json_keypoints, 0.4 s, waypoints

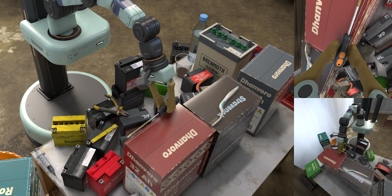R 548 4 281, 44 -1 -90, -89 -7 -44, 19. Camera 898 -480 915, -46 52 -72, 70 71 7
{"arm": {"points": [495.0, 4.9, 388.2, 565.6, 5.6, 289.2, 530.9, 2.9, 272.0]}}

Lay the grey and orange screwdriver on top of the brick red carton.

{"arm": {"points": [517.4, 8.8, 383.8, 588.5, 8.6, 285.7, 559.4, 8.8, 270.1]}}
